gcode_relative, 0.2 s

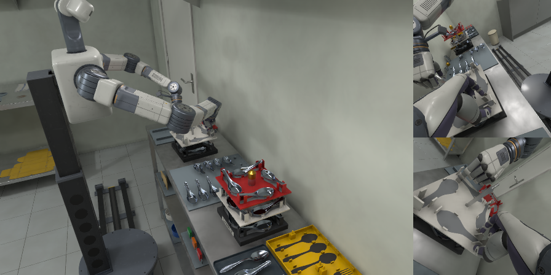R 607 -62 129, 21 1 -98, 3 100 1, 18, tips 15 24 124, 15 70 125, 6 43 71, -10 41 63, -22 40 56. L 465 86 131, -20 0 -98, 2 100 0, 19, tips 15 -23 124, 15 -71 125, 6 -43 72, -10 -41 64, -22 -39 58. Base. Camera -3 -1369 847, 36 81 -46, 90 -44 -5

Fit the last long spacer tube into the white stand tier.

T1 G91 G1 X0.3 Y-1.4 Z15.2 A-0.1 B0.3 C-0.5 S18.7
T1 M100 (little) 0.1 -0.3 1.2
T2 G91 G1 X0.1 Y2.0 Z17.3 A0.0 B0.0 C0.5 S19.1
T2 M100 (middle) -0.1 0.2 1.1
T2 M100 (ring) 0.1 -0.2 1.2
T2 M100 (little) 0.1 0.1 1.0
